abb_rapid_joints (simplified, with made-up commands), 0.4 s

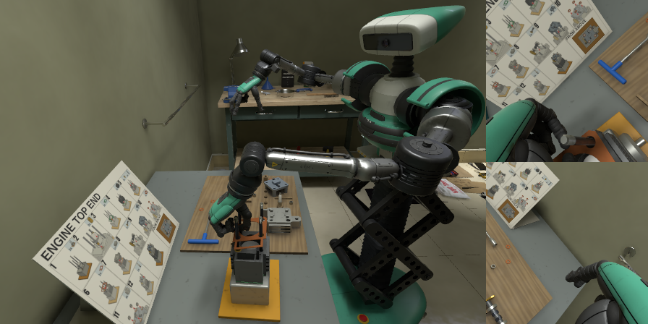R joints 92 68 -66 113 77 -78 35, 508 -245 321, 0 1 -100, 98 17 1, 96, tips 15 -13 123, 23 104 125, 6 106 125, -10 40 66, -22 39 59. L joints 88 47 -77 63 84 -73 -2, 622 329 181, -25 7 -97, -92 29 26, 0, tips 18 -34 107, 19 -54 108, 6 -44 70, -10 -41 63, -21 -40 56. Torso joints 276. Base. Camera 656 871 646, -10 -89 -44, -99 13 -4
T_ROB_R: MoveAbsJ [92.4,68.0,-66.5,112.9,76.6,-78.4,34.7], v10, fine, tool0;
T_ROB_R: g_MoveTo 96.0;
T_ROB_R: Set_thumb [15.0,-12.6,122.9];
T_ROB_R: Set_index [23.4,104.4,124.7];
T_ROB_R: Set_middle [5.9,106.2,125.1];
T_ROB_R: Set_ring [-9.6,40.1,66.0];
T_ROB_R: Set_little [-21.6,39.4,59.3];
T_ROB_L: MoveAbsJ [87.9,47.0,-76.9,62.7,83.5,-72.7,-2.3], v10, fine, tool0;
T_ROB_L: g_MoveTo 0.0;
T_ROB_L: Set_thumb [17.6,-34.1,106.8];
T_ROB_L: Set_index [19.3,-54.4,107.8];
T_ROB_L: Set_middle [6.0,-43.6,70.1];
T_ROB_L: Set_ring [-10.1,-40.8,62.6];
T_ROB_L: Set_little [-21.5,-39.9,56.5];
Set_torso [276.5];
Set_base [0.0,0.0,0.0];

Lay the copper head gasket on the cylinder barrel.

T_ROB_R: Set_thumb [15.1,-12.2,123.1];
T_ROB_R: Set_index [23.5,105.8,124.6];
T_ROB_R: Set_ring [-9.6,40.2,66.0];
T_ROB_R: Set_little [-20.8,39.2,58.6];
T_ROB_L: MoveAbsJ [86.7,46.9,-76.8,62.2,83.5,-71.6,-3.2], v30, fine, tool0;
T_ROB_L: Set_thumb [18.2,-38.2,104.5];
T_ROB_L: Set_index [19.0,-51.6,106.0];
T_ROB_L: Set_middle [6.0,-43.6,69.4];
T_ROB_L: Set_ring [-10.2,-40.9,62.6];
T_ROB_L: Set_little [-21.2,-39.9,56.4];
Set_base [0.1,-0.1,0.0];
